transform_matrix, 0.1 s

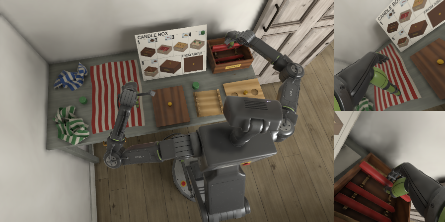R 673 -224 933, 4 1 -100, 100 8 4, 15, tips 16 31 124, 21 62 125, 4 61 125, -12 60 122, -27 58 110. L 371 393 1042, 0 0 -100, -100 0 0, 96, tips 15 12 123, 21 -106 124, 4 -106 125, -13 -107 122, -28 -104 102. Base. Camera -136 302 2052, 36 -5 -93, -18 -98 -2
right matrix: -0.081 0.996 0.040 0.673 0.997 0.081 0.007 -0.224 0.003 0.041 -0.999 0.933; gripper: 0.015; thumb: 0.016 0.031 0.124; index: 0.021 0.062 0.125; middle: 0.004 0.061 0.125; ring: -0.012 0.060 0.122; little: -0.027 0.058 0.110
left matrix: 0.000 -1.000 -0.002 0.371 -1.000 0.000 -0.002 0.393 0.002 0.002 -1.000 1.042; gripper: 0.096; thumb: 0.015 0.012 0.123; index: 0.021 -0.106 0.124; middle: 0.004 -0.106 0.125; ring: -0.013 -0.107 0.122; little: -0.028 -0.104 0.102
base: 0.000 0.000 0.000

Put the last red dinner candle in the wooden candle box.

right matrix: -0.108 0.994 0.028 0.674 0.994 0.108 0.001 -0.224 -0.002 0.028 -1.000 0.910; gripper: 0.000; thumb: 0.014 0.048 0.118; index: 0.021 0.054 0.123; middle: 0.004 0.057 0.123; ring: -0.012 0.057 0.121
left matrix: 0.000 -1.000 -0.002 0.371 -1.000 0.000 -0.002 0.392 0.002 0.002 -1.000 1.042
